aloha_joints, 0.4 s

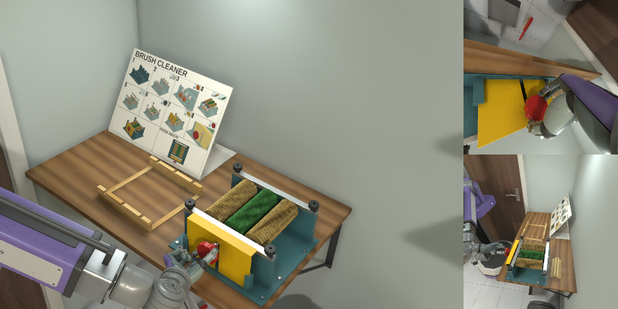R joints 63 67 38 67 -81 120, 465 -362 97, 100 -1 0, 1 71 -70, 49, tips 15 14 122, 24 79 123, 6 78 123, -8 29 64, -17 31 57. Torso joints 688. Base. Camera -140 -852 955, 66 47 -59, 61 -79 5
[1.107, 1.171, 0.038, 1.163, -1.416, 2.100, 0.53, 0.015, 0.014, 0.122, 0.024, 0.079, 0.123, 0.006, 0.078, 0.123, -0.008, 0.029, 0.064, -0.017, 0.031, 0.057, 0.688, 0.000, 0.000, 0.000]

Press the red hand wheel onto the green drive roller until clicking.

[1.120, 1.168, 0.036, 1.159, -1.425, 2.092, 0.37, 0.016, 0.020, 0.121, 0.024, 0.076, 0.123, 0.006, 0.076, 0.122, -0.008, 0.029, 0.064, -0.017, 0.031, 0.057, 0.688, 0.000, 0.000, 0.000]
